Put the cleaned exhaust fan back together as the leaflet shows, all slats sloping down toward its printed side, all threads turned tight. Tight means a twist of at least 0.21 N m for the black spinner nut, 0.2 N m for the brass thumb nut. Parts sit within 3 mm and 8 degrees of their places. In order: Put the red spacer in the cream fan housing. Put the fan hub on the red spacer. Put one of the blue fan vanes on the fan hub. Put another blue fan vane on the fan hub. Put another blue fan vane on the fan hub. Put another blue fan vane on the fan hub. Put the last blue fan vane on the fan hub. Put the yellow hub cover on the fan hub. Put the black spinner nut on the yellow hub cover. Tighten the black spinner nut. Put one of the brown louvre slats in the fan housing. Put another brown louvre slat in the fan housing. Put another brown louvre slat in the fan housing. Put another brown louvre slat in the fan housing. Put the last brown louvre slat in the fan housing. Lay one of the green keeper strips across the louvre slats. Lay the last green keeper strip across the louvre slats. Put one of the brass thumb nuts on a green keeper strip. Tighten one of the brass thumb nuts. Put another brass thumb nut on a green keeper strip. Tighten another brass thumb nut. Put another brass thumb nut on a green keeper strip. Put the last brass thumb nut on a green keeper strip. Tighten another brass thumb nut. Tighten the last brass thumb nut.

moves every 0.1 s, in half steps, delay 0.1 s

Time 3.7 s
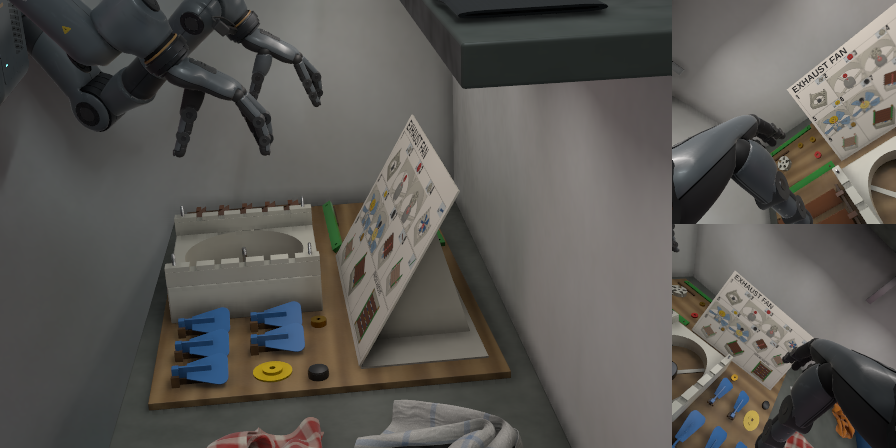C521 R457599594501600500599499512096t517487622i529606624m506607625r482607621e363498568 L472609695500600499401500488096t517513622i529394623m506393625r482393621e382613726

hold
Lm500502500
Lm500519499r501511502
Lm500544486r504542495
Li500501500m500555464r505563468
Lm500542457r504552450
Lm500519469r501525456
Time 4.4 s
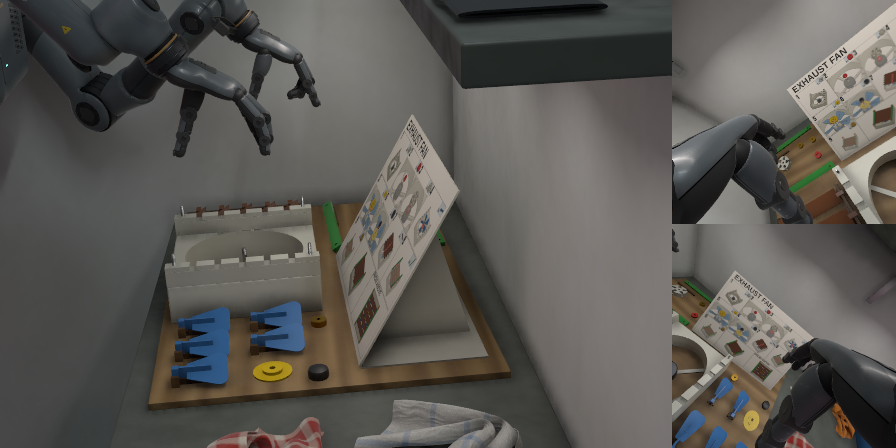C521 R457599594501600500599499512096t517487622i529606624m506607625r482607621e363498568 L472609695500600499401500488073t517513622i529395624m506451592r487456593e382613726

hold
Lm500502493r500501493
Lm500500495r500499495
hold
Rr501490501
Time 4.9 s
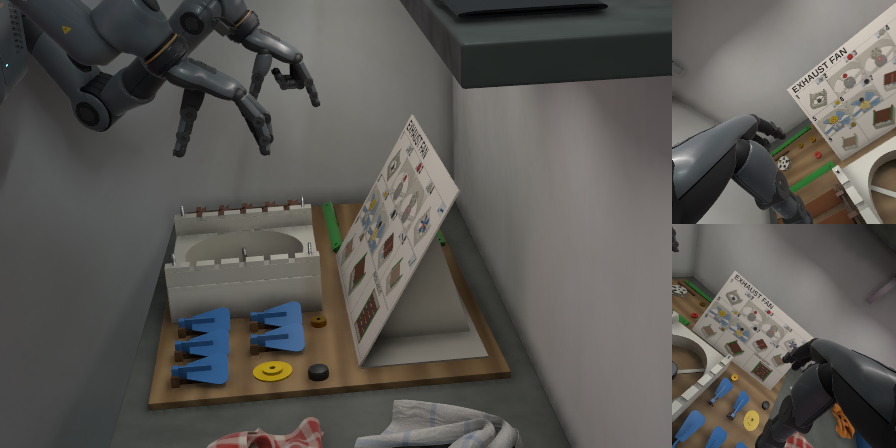C521 R457599594501600500599499512096t517487622i529606624m506607625r482607621e363498568 L472609695500600499401500488071t517513622i529395624m506456576r487460568e382613726

Rr504458495
Rr505437468
Rr504448448
Rr501476454
Rr500496476
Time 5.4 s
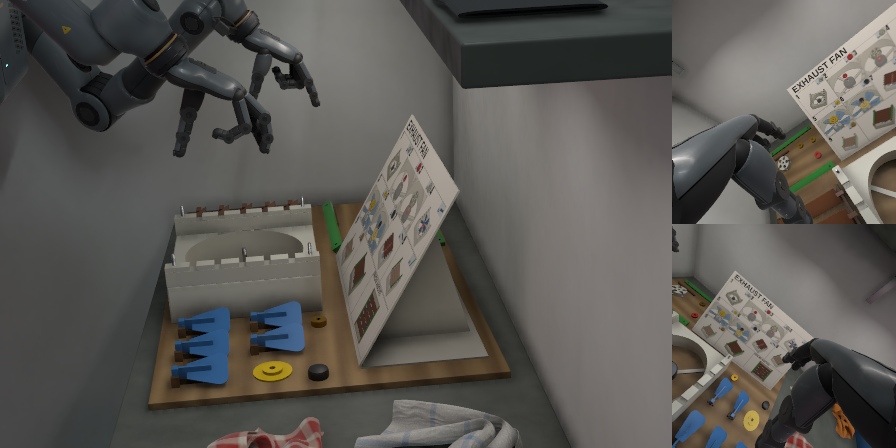C521 R457599594501600500599499512096t517487622i529606624m506607625r487541582e363498568 L472609695500600499401500488071t517513622i529395624m506456575r487460567e382613726

Rr500500492
hold
B499500496
B498500487
B496500474
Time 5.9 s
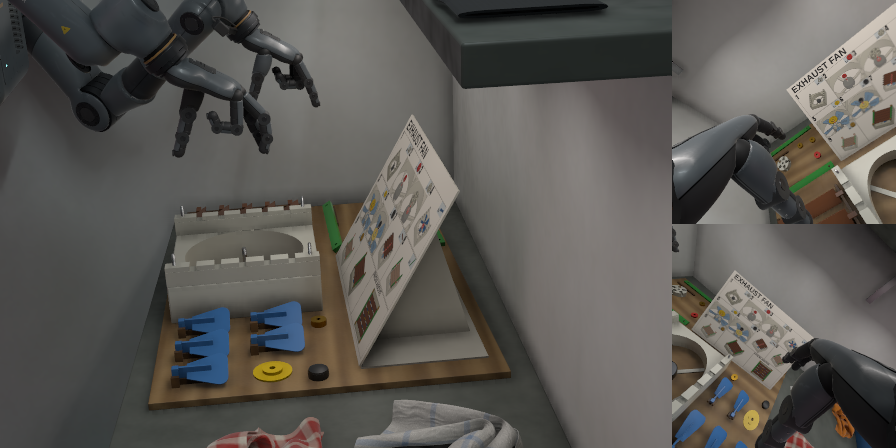C521 R456599593501600500599499511096t517487622i529606624m506607625r487540567e363498568 L472610695500600499401500489071t517513622i529395624m506456575r487460567e382613726

R497500497 B494500460
R495500494 L497498494 B491500449
B489501439
B489501432
R497498500 L497498500 B488501428
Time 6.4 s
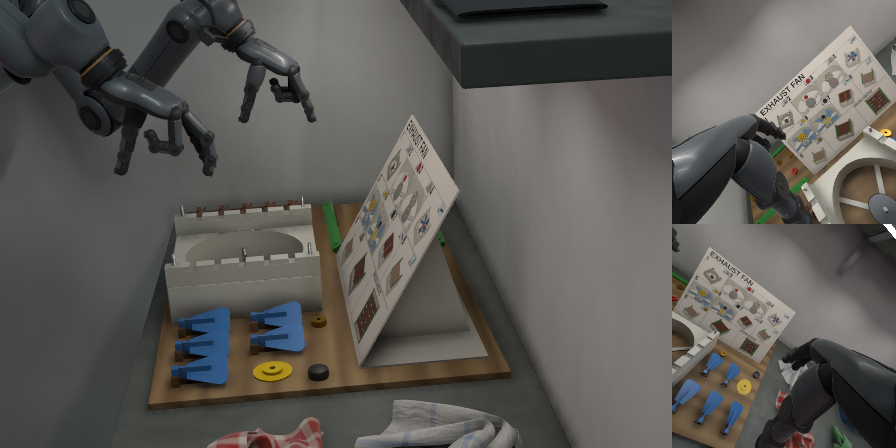C521 R436599572501600500600499494096t517487622i529606623m506607625r487540567e343498564 L470610668500600499400500507071t517513622i529395624m506456575r487460567e386613717

L500500500 B487501425
B487501424
B488501425
B488501429
B488501434
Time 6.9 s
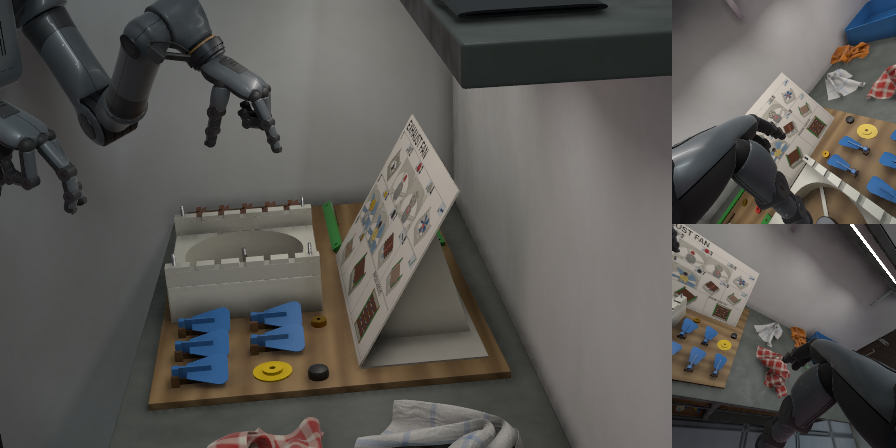C521 R398599546501600500594499466096t517487622i529606623m506607625r487540567e307498564 L458609629500600500406500534071t517513622i529395624m506456575r487460567e391613699

B490501443
B492501454
B494500464
R504500502 L506502503 B496500476
R504500502 B498500489
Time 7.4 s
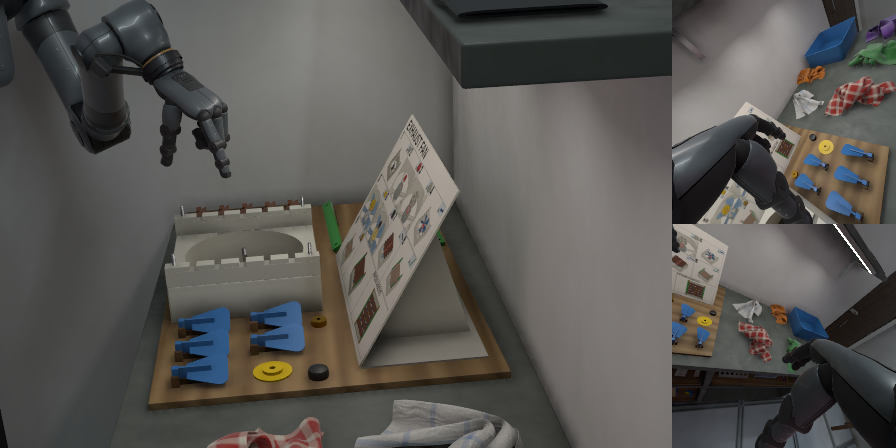C521 R369599535501600500586499449096t517487622i529606623m506607625r487540567e280498571 L443609606500600500414500551071t517513622i529395624m506456575r487460567e391613686

R507500502 L503500503 B499500497
R504500502 B500500499
B500500497
L500500500 B499500495
B499500493
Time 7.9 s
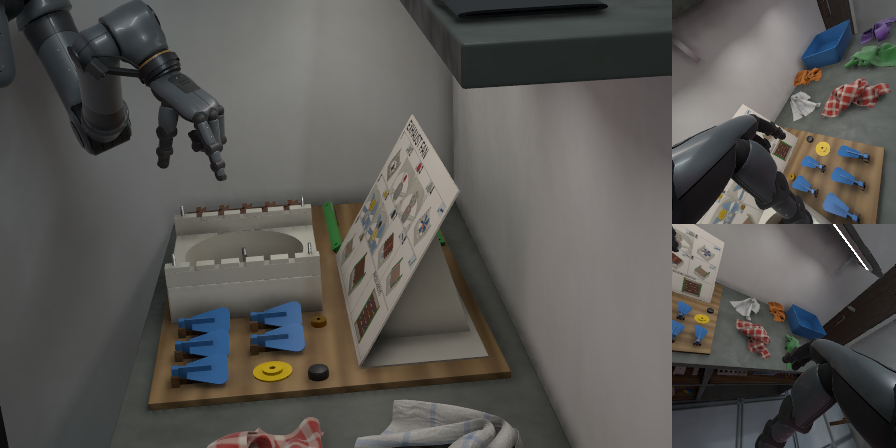C521 R368599535501600500585499448096t517487622i529606623m506607625r487540567e278498572 L443609605500600500415500553071t517513622i529395624m506456575r487460567e391613685

B499500491
B498500490
B498500489
B498500488
B498500487
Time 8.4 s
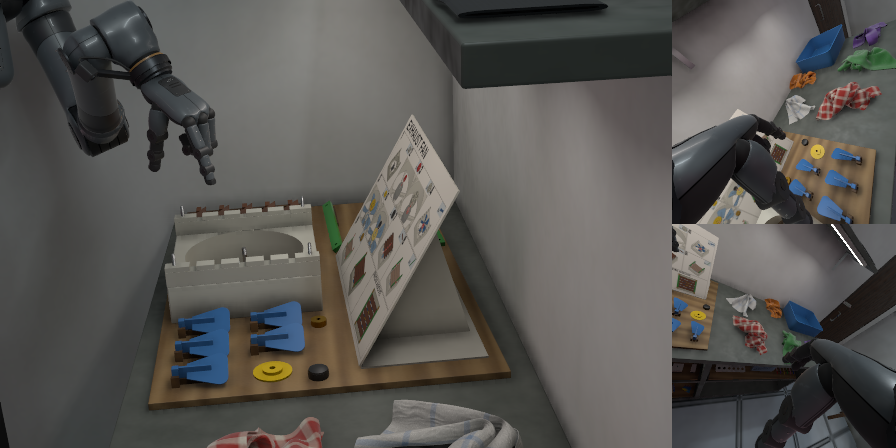C521 R362599533501600500583499445096t517487622i529606623m506607625r487540567e274498574 L439609601500600500417500555071t517513622i529395624m506456575r487460567e390613683

B498500486
B498500486
B497500485
B497500484
B497500483
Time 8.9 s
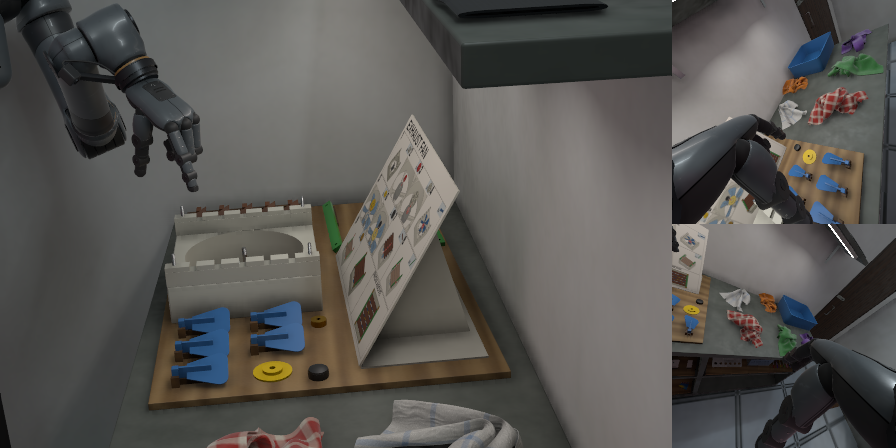C521 R353599532501600500580499440096t517487622i529606623m506607625r487540567e268498577 L434609595500600500420500560071t517513622i529395624m506456575r487460567e390613679

B497500483
B497500483
B497500482
B497500482
B497500482
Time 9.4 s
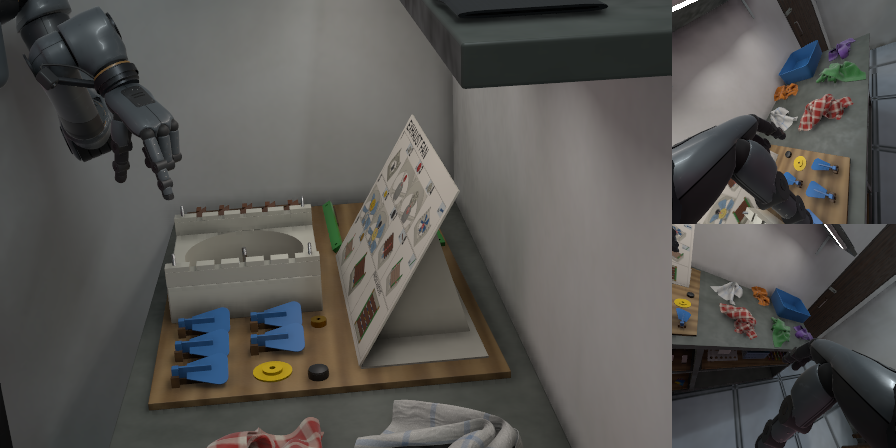C521 R342599530501600500576499435096t517487622i529606623m506607625r487540567e260498581 L427609588500600500424500565071t517513622i529395624m506456575r487460567e389613675

B497500483
B497500483
B497500484
B497500484
B498500485
